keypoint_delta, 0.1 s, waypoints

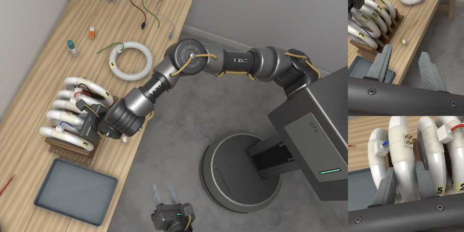R -243 902 268, -67 71 21, 30 0 96, 30. L 39 836 44, -32 52 80, 87 50 2, 43. Camera 1141, 9 95 31, 100 -9 0

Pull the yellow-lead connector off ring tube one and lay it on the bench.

R486530505511501528494502472 L501500500499499501499500500
